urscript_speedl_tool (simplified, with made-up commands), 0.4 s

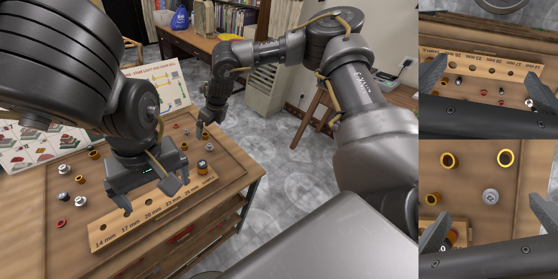R 0 454 515, -15 98 14, 67 0 74, 110. L -107 327 174, 0 100 0, -87 0 -50, 110. Base. Camera 594, 0 71 71, 100 0 0

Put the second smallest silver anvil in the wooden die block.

right: speedl(in_tool([-0.025, -0.001, 0.116, 0.00, 0.00, 0.00]), a=5)
right: rq_move(58)
left: speedl(in_tool([-0.201, -0.028, 0.063, 0.04, 0.16, -1.04]), a=5)
left: rq_move(63)
set_base([0.000, 0.000, 0.000])
